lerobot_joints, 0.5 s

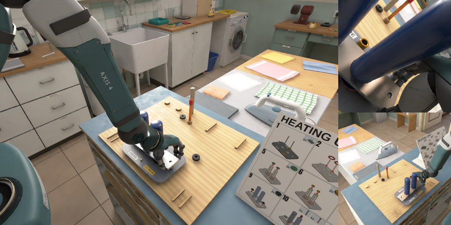R joints 12 30 135 -24 -17, 495 -86 66, 1 -18 -98, 100 3 0, 52, tips 16 12 124, 24 79 125, 6 79 125. Torso joints 709. Base. Camera 204 -392 592, 55 58 -60, 72 -69 -2
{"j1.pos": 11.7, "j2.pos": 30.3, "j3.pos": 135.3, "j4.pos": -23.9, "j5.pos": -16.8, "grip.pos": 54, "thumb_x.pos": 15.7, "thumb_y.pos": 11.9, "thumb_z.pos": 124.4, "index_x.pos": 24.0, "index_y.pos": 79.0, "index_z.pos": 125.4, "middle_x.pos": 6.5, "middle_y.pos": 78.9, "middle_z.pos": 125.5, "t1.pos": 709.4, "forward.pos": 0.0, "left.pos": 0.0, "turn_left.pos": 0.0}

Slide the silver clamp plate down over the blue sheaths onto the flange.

{"j1.pos": 11.8, "j2.pos": 31.0, "j3.pos": 135.2, "j4.pos": -24.5, "j5.pos": -16.8, "grip.pos": 39, "thumb_x.pos": 16.4, "thumb_y.pos": 39.2, "thumb_z.pos": 119.2, "index_x.pos": 22.7, "index_y.pos": 64.9, "index_z.pos": 123.2, "middle_x.pos": 6.5, "middle_y.pos": 64.8, "middle_z.pos": 122.0, "t1.pos": 709.5, "forward.pos": 0.0, "left.pos": 0.0, "turn_left.pos": 0.0}
